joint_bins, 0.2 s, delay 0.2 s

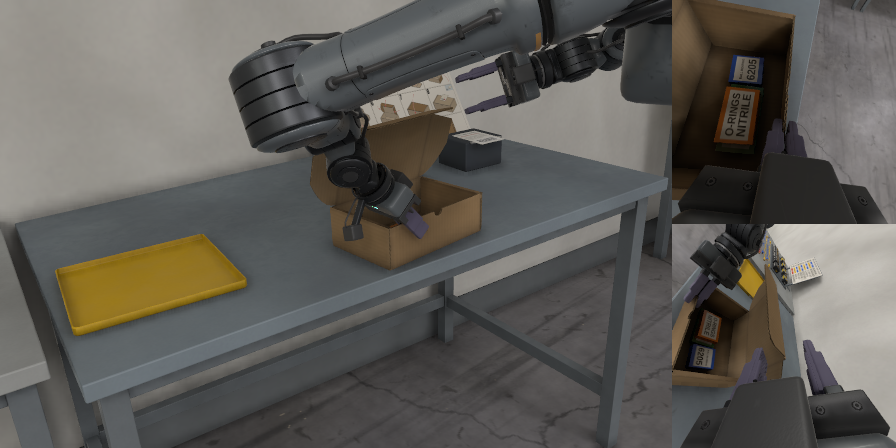R joints 73 85 -110 132 14 1 -6, 455 -195 1040, 66 71 -22, 38 -7 92, 50. L joints 68 33 -96 92 -44 13 42, 440 1 841, -15 -66 -74, -97 23 -1, 7. Torso joints 422. Base. Camera -137 846 1264, 62 -69 -37, -76 -65 -6

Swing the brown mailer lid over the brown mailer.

128 128 128 128 128 128 128 136 128 128 128 128 128 128 128 95 128 128 128 128
